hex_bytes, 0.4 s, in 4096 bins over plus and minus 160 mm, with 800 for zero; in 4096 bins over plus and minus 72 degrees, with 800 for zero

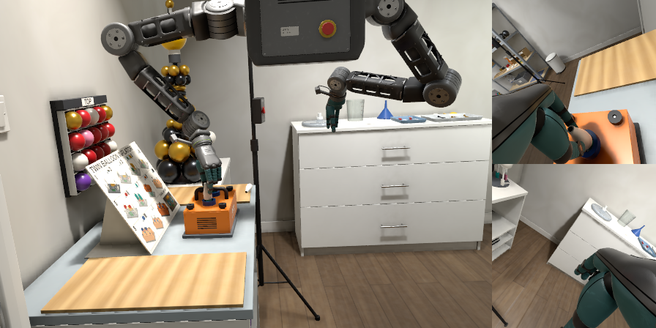R 341 222 1591, 0 100 0, 7 0 100, 96, tips 15 -12 123, 21 106 124, 4 106 125, -13 107 122. L -139 338 1180, 0 100 -1, -47 1 88, 7, tips 15 -31 124, 15 -61 125, 7 -44 69, -10 -40 61. Base. Camera 476, -1 22 98, 100 6 0

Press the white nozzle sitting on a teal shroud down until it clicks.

8008008008008008000008008008008008008008008008008008008007D17EF8847F380380EFFF8018008067FF7FC8038017FE7DD8007F37D1800800800
